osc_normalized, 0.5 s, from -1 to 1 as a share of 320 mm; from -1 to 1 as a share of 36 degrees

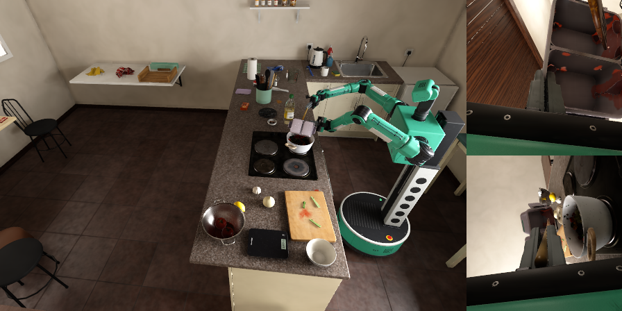R 740 -271 235, 51 85 -15, -1 -17 -99, 8. L 705 -24 259, 80 46 38, 11 50 -86, 2. Base. Camera 835 1632 1305, 21 -73 -65, -97 -25 -3

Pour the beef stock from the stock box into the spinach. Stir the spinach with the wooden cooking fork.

[0.102, 0.181, 0.059, -0.009, 0.015, 0.012, 0.99, -0.001, 0.001, 0.001, 0.000, 0.000, 0.000, 1.00, 0.000, 0.000, 0.000]
